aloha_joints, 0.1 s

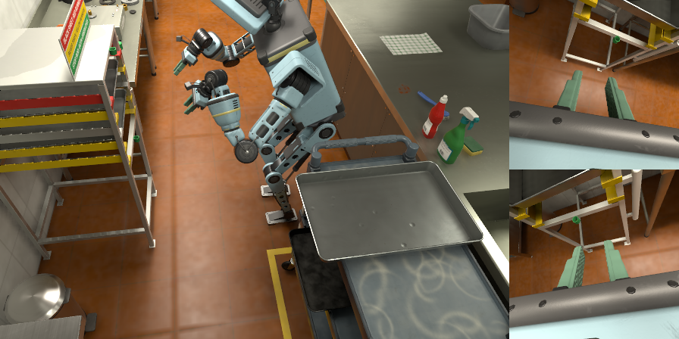R joints 64 23 -29 124 25 -99 44, 554 -157 957, 69 17 -71, 6 -98 -18, 29. L joints 69 29 -25 132 39 -111 54, 505 187 995, 62 -17 -77, 0 -98 22, 34. Torso joints 399. Base. Camera 433 1517 2023, -12 -67 -73, -99 14 3
[1.196, 0.511, -0.435, 2.310, 0.682, -1.933, 0.940, 0.31, 1.115, 0.409, -0.504, 2.173, 0.432, -1.728, 0.774, 0.27, 0.399, 0.000, 0.000, 0.000]

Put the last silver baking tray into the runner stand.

[1.198, 0.510, -0.436, 2.310, 0.681, -1.935, 0.940, 0.31, 1.161, 0.468, -0.428, 2.276, 0.615, -1.897, 0.865, 0.31, 0.399, 0.000, 0.000, 0.000]
